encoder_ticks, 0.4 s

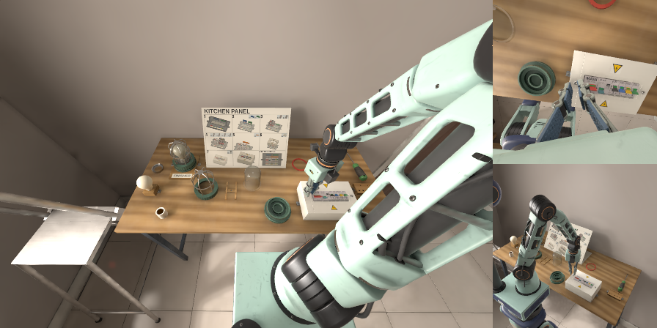R joints 56 15 38 136 -19 33 -27, 332 -119 115, 0 -1 -100, 41 -91 1, 15. Torso joints 416. Base. Head 0 50. Camera -3 135 687, 64 0 -77, 0 -100 0
2683,2223,2480,3593,1833,2428,1738,15,416,0,0,2048,2048,2620

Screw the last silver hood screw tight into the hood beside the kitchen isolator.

2787,2260,2597,3596,1742,2436,1257,15,415,0,0,2048,2048,2620
